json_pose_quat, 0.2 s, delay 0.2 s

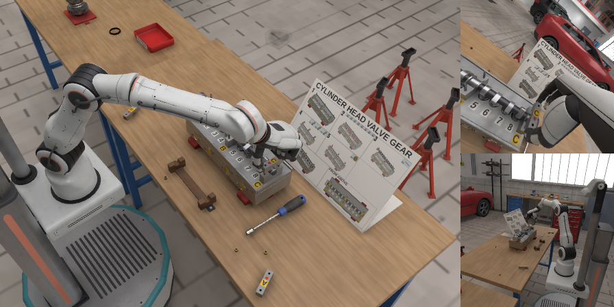R 515 -496 182, 0 -1 -100, 100 -8 0, 46, tips 21 20 177, 21 111 178, 9 64 89, -15 61 80, -31 59 72. Base. Camera -123 -1041 1178, 43 49 -76, 75 -66 0
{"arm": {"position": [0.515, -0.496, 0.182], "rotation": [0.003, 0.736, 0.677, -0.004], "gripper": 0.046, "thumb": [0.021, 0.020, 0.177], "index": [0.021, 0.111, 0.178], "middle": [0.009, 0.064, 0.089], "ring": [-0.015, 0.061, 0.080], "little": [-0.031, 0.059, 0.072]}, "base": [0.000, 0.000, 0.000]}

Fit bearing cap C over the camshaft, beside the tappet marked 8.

{"arm": {"position": [0.516, -0.497, 0.160], "rotation": [0.003, 0.736, 0.676, -0.004], "gripper": 0.031, "thumb": [0.023, 0.050, 0.172], "index": [0.024, 0.081, 0.172], "middle": [0.009, 0.065, 0.089], "ring": [-0.015, 0.060, 0.080], "little": [-0.030, 0.059, 0.073]}}
